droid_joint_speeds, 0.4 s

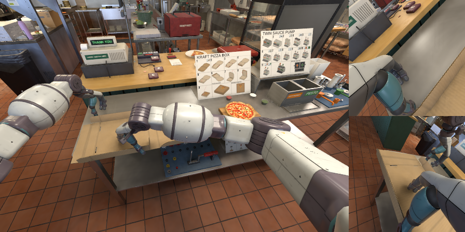R joints 80 26 -76 105 45 -68 33, 646 107 27, -4 -6 -100, 72 69 -7, 119, tips 21 -21 147, 30 130 154, 6 134 154. L joints 84 32 -56 55 62 -63 -3, 944 301 36, -13 5 -99, -94 32 14, 59, tips 21 -19 153, 30 -98 154, 6 -97 154. Torso joints 497. Base. Head -11 42. Camera 183 -17 611, 73 -15 -67, -20 -98 0

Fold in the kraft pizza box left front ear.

[0.00, 0.00, 0.00, 0.00, 0.00, 0.00, 0.00, 0.00, 0.003, 0.009, 0.009, 0.000, 0.000, 0.000, 0.000, -0.006, 0.003, 0.00, 0.00, 0.00, 0.01, 0.00, 0.00, 0.01, 0.50, 0.000, 0.000, 0.000, 0.000, 0.000, 0.000, 0.000, 0.000, 0.000, 0.000, 0.000, 0.000, 0.000, 0.00, 0.00]
